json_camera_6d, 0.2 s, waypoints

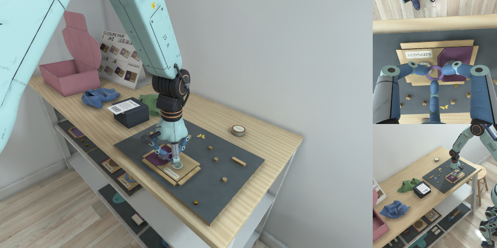R -47 104 639, -4 84 54, -26 -53 80, 32, tips 0 -24 132, 21 11 132, -21 11 133. Base. Camera 483, 3 -84 -54
{"arm": {"position": [-0.047, 0.104, 0.639], "rotation": [-0.964, 0.111, -0.241, -0.263, -0.533, 0.804], "gripper": 0.032, "thumb": [0.000, -0.024, 0.132], "index": [0.021, 0.011, 0.132], "middle": [-0.021, 0.011, 0.133]}, "base": [0.000, 0.000, 0.000]}

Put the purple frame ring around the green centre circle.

{"arm": {"position": [-0.027, 0.126, 0.635], "rotation": [-0.954, 0.129, -0.269, -0.296, -0.529, 0.795], "gripper": 0.017, "thumb": [0.000, -0.016, 0.128], "index": [0.009, 0.006, 0.125], "middle": [-0.009, 0.005, 0.125]}, "base": [-0.001, 0.000, 0.000]}
